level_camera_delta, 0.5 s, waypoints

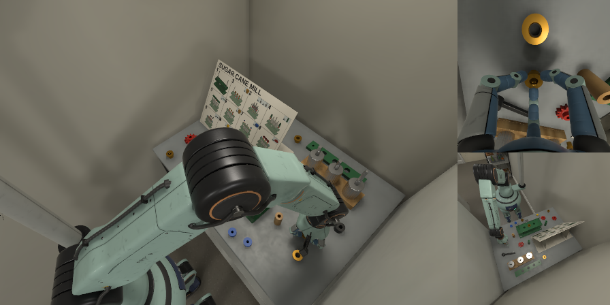R 197 791 221, 1 100 1, -51 0 86, 26, tips 0 -21 145, 18 10 145, -18 10 145. Base. Camera 1659, -6 82 58, 100 7 0

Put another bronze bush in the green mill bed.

R487467499500501500485t500515493i481489490m519490490 B500500500
